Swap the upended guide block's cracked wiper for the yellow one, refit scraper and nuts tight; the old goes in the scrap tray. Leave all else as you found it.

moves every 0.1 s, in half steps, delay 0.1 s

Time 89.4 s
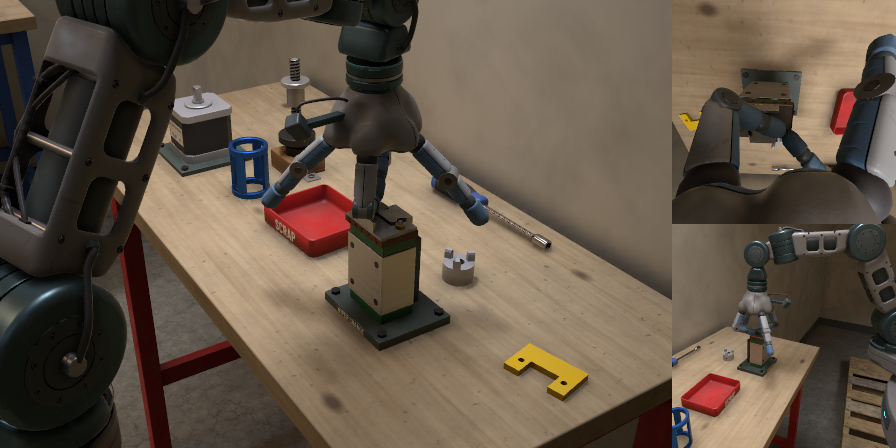C530 R511615456500600500517500598002t500490628i619500643m500510628r381500643e466537401

R501500498500408500500t500508492i493500505m500488488r507500505
R502500501500388500500t500507494i493500505m500489490r507500505
R502500501498382499500t500506494i493500505m500490491r507500505
R502500501498382499500i493500505r507500505e504512499
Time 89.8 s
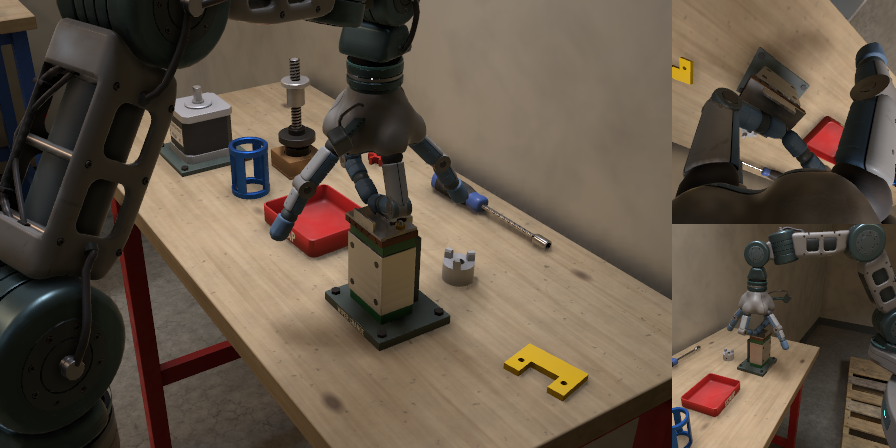C530 R511615456500600500452500588002t500490627i611500648m500510628r389500648e467538400

R502500501500382500500t500506495i493500504m500491492r507500504
R500500500500382500500t500505495i492500504r508500504
R500500500500384500500i494500503r507500504
R500500500500384500500i494500503m500492493r506500503
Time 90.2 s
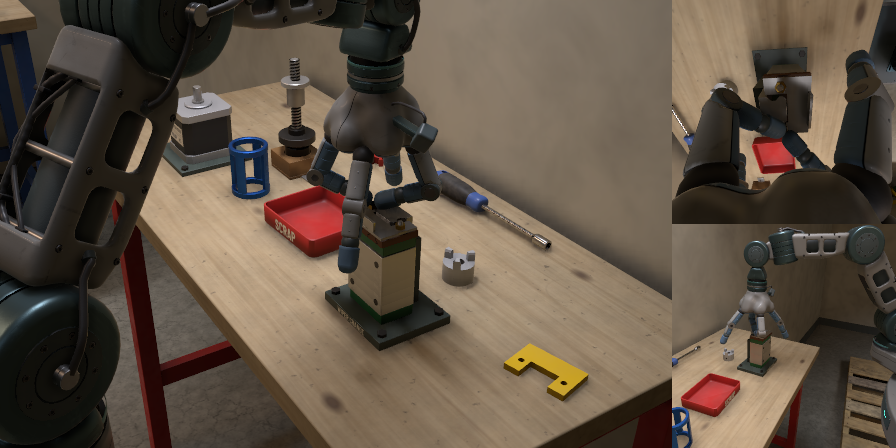C530 R511615456500600500402500518002t500490627i602500653m500510628r398500653e467539400

R500500500500394500500t500504496i497500502m500494495r503500502
R500500500500442500500t500501499i501500500m500498498r499500499
R500500500500500500500t500499500i503500498m500501500r497500498
R500500500500558500500t500496500m500504500
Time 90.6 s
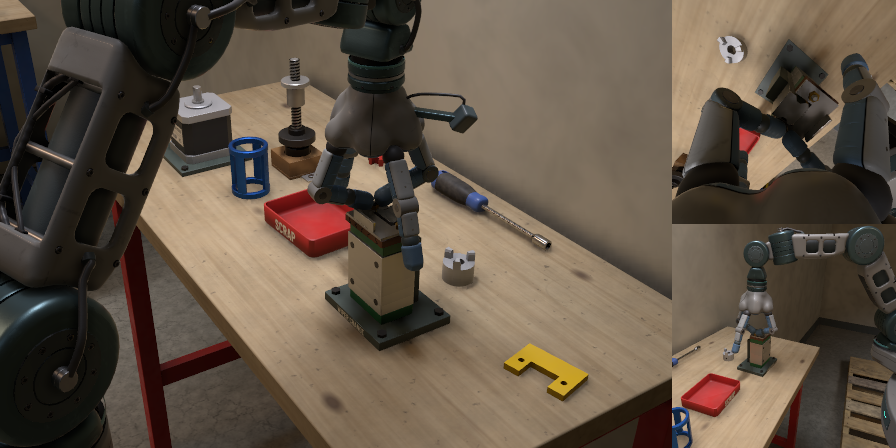C530 R511615456500600500408500462002t500490627i600500655m500510628r401500655e468540400

R499500502500600500500e500502500
R499500502500616500500i507500496r493500496
R501500498500618500500i514500491r488500493
R500500500500618500500i516500490r487500492
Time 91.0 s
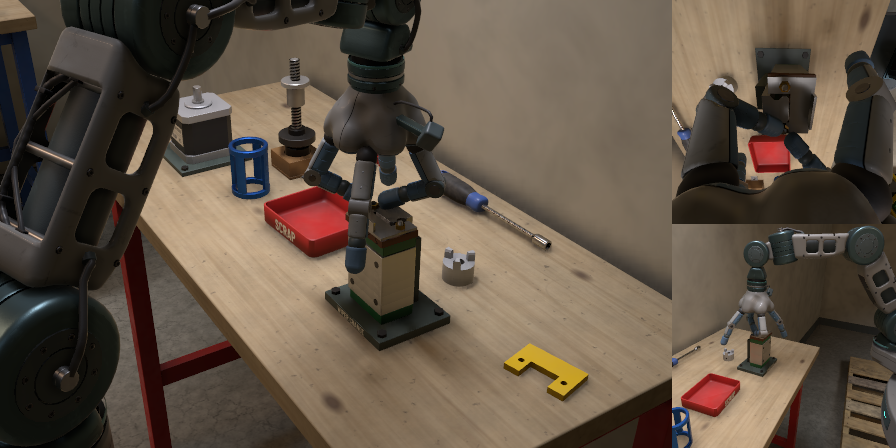C530 R511615456500600500405500532009t500486627i604500652m500514628r396500652e468539400

R500500500500618500500i514500490r488500492
R500500500500618500500i510500492r490500492
R500500500500616500500t500505500i508500494m500495500r490500492
R500500500500606500500
